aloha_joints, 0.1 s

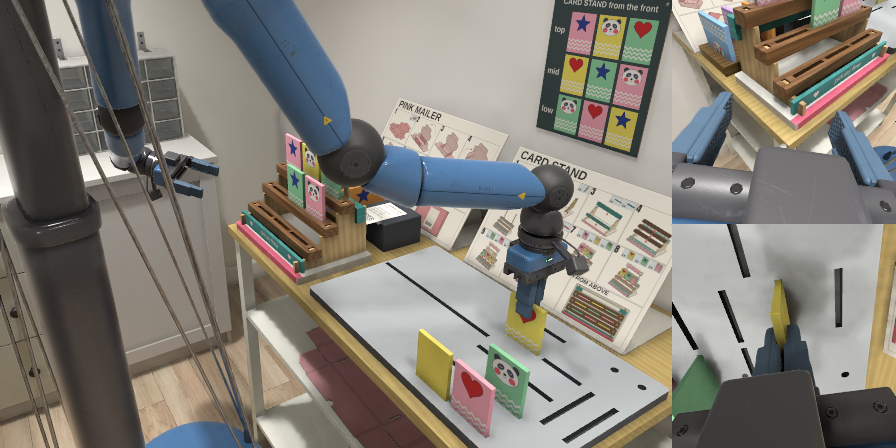R joints 30 23 60 0 -83 -114, 504 -457 96, 0 0 -100, 100 -10 0, 7. L joints 76 4 59 60 -111 -139, 304 376 119, 65 -71 -25, -76 -62 -19, 94. Torso joints 828. Base. Camera -253 -914 666, 54 72 -44, 80 -61 -1
[1.329, 0.073, 1.025, 1.041, -1.943, -2.421, 1.00, 0.517, 0.408, 1.042, 0.001, -1.451, -1.989, 0.08, 0.828, 0.000, 0.000, 0.000]

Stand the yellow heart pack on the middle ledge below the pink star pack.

[1.330, 0.074, 1.025, 1.040, -1.944, -2.421, 1.00, 0.517, 0.400, 1.085, 0.001, -1.486, -1.989, 0.05, 0.829, 0.000, 0.000, 0.000]
